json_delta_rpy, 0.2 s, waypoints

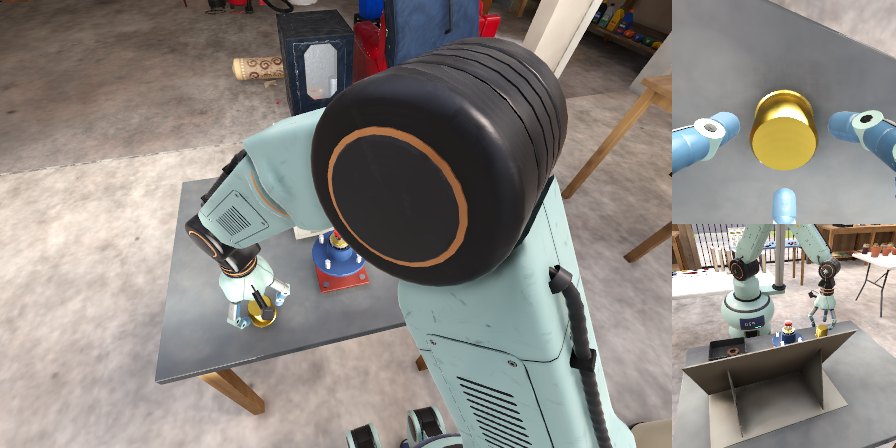R 351 290 68, 0 0 -100, 14 99 0, 68, tips 0 -42 146, 36 21 147, -36 21 146. Base. Camera 50 193 650, 62 -15 -77, -23 -97 0

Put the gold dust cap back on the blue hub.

{"arm": {"position": {"x": 0.0, "y": 0.0, "z": -25.0}, "rotation": {"roll": -0.1, "pitch": 0.2, "yaw": 0.1}, "thumb": {"thumb_x": 0.0, "thumb_y": -0.3, "thumb_z": -0.1}, "index": {"index_x": 0.1, "index_y": 0.1, "index_z": -0.1}, "middle": {"middle_x": 0.0, "middle_y": 0.1, "middle_z": -0.1}}, "base": {"forward": -0.4, "left": -0.4, "turn_left": 0.0}}
